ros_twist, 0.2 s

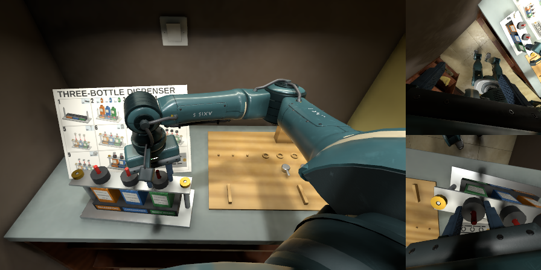R 399 -125 143, 1 -1 -100, 25 97 0, 42. L 331 253 542, 0 0 -100, 0 -100 0, 110. Base. Head -35 41. Camera 98 -49 549, 61 -43 -66, -58 -82 0

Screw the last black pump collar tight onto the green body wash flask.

right_twist: {linear: {x: 0.000, y: 0.000, z: 0.000}, angular: {x: 0.04, y: -0.02, z: -0.66}}
right_gripper: {position: 0.037}
left_twist: {linear: {x: 0.000, y: 0.000, z: 0.000}, angular: {x: 0.00, y: 0.00, z: 0.00}}
left_gripper: {position: 0.110}
cmd_vel: {linear: {x: 0.000, y: 0.000}, angular: {z: 0.00}}
head: {pan: 0.00, tilt: 0.00}
